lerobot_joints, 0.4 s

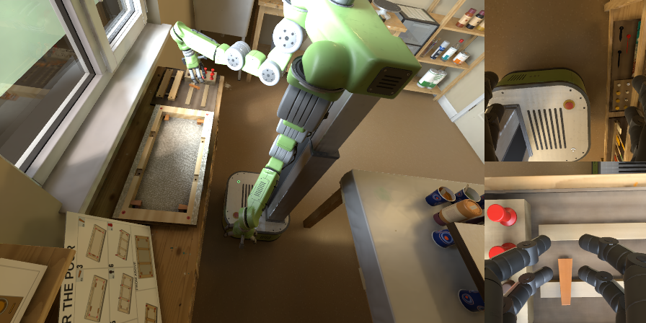R joints 25 11 66 19 108 151 0, 453 -413 858, -36 -1 -93, -1 100 0, 27, tips 18 -21 147, 18 21 147, -18 21 146, -18 -21 146. L joints 66 -30 9 92 156 84 -97, 148 348 572, 0 0 -100, 99 -11 0, 126, tips 18 74 147, 18 -74 147, -18 -74 147, -18 74 147. Torso joints 687. Base. Camera 276 654 1636, -9 -57 -82, -99 -5 14
{"right_j1.pos": 24.8, "right_j2.pos": 10.7, "right_j3.pos": 65.7, "right_j4.pos": 18.6, "right_j5.pos": 107.6, "right_j6.pos": 150.8, "right_j7.pos": -0.4, "right_grip.pos": 21, "right_thumb_x.pos": 18.4, "right_thumb_y.pos": -21.3, "right_thumb_z.pos": 146.7, "right_index_x.pos": 18.4, "right_index_y.pos": 21.4, "right_index_z.pos": 146.6, "right_middle_x.pos": -18.4, "right_middle_y.pos": 21.2, "right_middle_z.pos": 146.5, "right_ring_x.pos": -18.4, "right_ring_y.pos": -21.4, "right_ring_z.pos": 146.4, "left_j1.pos": 66.0, "left_j2.pos": -30.2, "left_j3.pos": 9.1, "left_j4.pos": 91.9, "left_j5.pos": 155.8, "left_j6.pos": 83.8, "left_j7.pos": -96.7, "left_grip.pos": 100, "left_thumb_x.pos": 18.4, "left_thumb_y.pos": 74.0, "left_thumb_z.pos": 146.6, "left_index_x.pos": 18.4, "left_index_y.pos": -74.1, "left_index_z.pos": 146.5, "left_middle_x.pos": -18.4, "left_middle_y.pos": -74.1, "left_middle_z.pos": 146.5, "left_ring_x.pos": -18.4, "left_ring_y.pos": 74.1, "left_ring_z.pos": 146.5, "t1.pos": 687.0, "forward.pos": 0.0, "left.pos": 0.0, "turn_left.pos": 0.0}

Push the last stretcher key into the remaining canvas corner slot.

{"right_j1.pos": 26.8, "right_j2.pos": 2.5, "right_j3.pos": 61.2, "right_j4.pos": 39.6, "right_j5.pos": 121.9, "right_j6.pos": 141.0, "right_j7.pos": 6.9, "right_grip.pos": 17, "right_thumb_x.pos": 18.4, "right_thumb_y.pos": -19.8, "right_thumb_z.pos": 146.3, "right_index_x.pos": 18.4, "right_index_y.pos": 19.6, "right_index_z.pos": 146.1, "right_middle_x.pos": -18.4, "right_middle_y.pos": 19.9, "right_middle_z.pos": 146.0, "right_ring_x.pos": -18.4, "right_ring_y.pos": -19.1, "right_ring_z.pos": 147.0, "left_j1.pos": 66.0, "left_j2.pos": -30.2, "left_j3.pos": 9.1, "left_j4.pos": 91.9, "left_j5.pos": 155.8, "left_j6.pos": 83.8, "left_j7.pos": -96.7, "left_grip.pos": 100, "left_thumb_x.pos": 18.4, "left_thumb_y.pos": 74.0, "left_thumb_z.pos": 146.6, "left_index_x.pos": 18.4, "left_index_y.pos": -74.1, "left_index_z.pos": 146.5, "left_middle_x.pos": -18.4, "left_middle_y.pos": -74.1, "left_middle_z.pos": 146.5, "left_ring_x.pos": -18.4, "left_ring_y.pos": 74.1, "left_ring_z.pos": 146.5, "t1.pos": 687.0, "forward.pos": 0.0, "left.pos": -0.2, "turn_left.pos": 0.0}
